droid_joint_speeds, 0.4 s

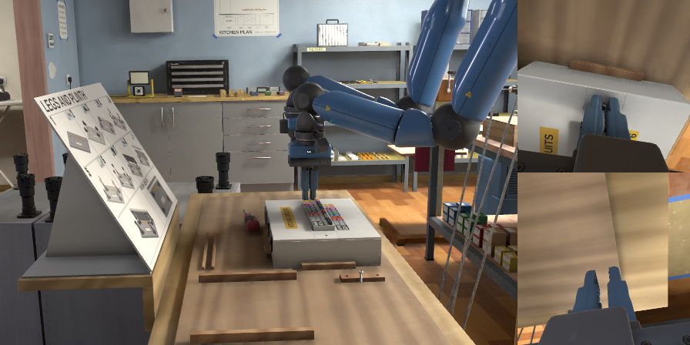R joints 10 9 105 0 -113 -10, 471 -285 114, 0 0 -100, 0 -100 0, 14. L joints -30 16 89 0 -105 -60, 472 -13 83, 0 0 -100, -100 0 0, 7. Torso joints 794. Base. Camera 645 1301 414, -4 -98 -20, -100 5 -1

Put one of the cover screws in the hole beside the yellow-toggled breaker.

[0.00, 0.00, 0.00, 0.00, 0.00, 0.00, 0.86, -0.01, 0.00, 0.01, 0.00, 0.00, 0.01, 0.79, 0.000, 0.000, 0.000, 0.000]
